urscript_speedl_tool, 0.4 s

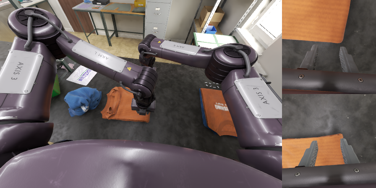R 36 504 461, 2 98 22, 99 1 -10, 45. L 11 504 213, 0 100 7, 99 1 -10, 42. Base. Head 6 56. Camera 642, 0 83 55, 100 0 0

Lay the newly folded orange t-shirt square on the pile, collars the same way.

speedl(in_tool([-0.032, 0.042, 0.057, 0.15, -0.20, 0.01]), a=5) # right
rq_move(152) # right
speedl(in_tool([-0.006, 0.040, 0.063, 0.14, -0.06, 0.01]), a=5) # left
rq_move(150) # left
set_base([0.000, 0.000, 0.000])
set_head([0.00, 0.00])
